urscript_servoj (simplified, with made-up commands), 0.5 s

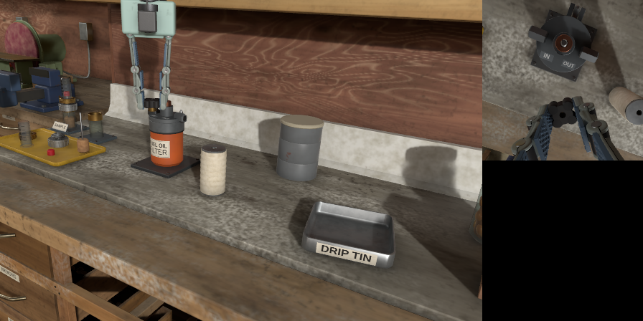R joints -23 35 13 86 -9 60 -24, 500 288 176, 0 0 -100, 88 -47 0, 29. Torso joints 411. Base. Camera 197 -452 342, 55 76 -35, 82 -57 6
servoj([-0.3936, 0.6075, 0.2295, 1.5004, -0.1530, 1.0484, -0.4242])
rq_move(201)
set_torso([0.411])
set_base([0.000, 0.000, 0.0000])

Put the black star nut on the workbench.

servoj([-0.3250, 0.6814, 0.2891, 1.6838, -0.2533, 0.8167, -0.7404])
rq_move(255)
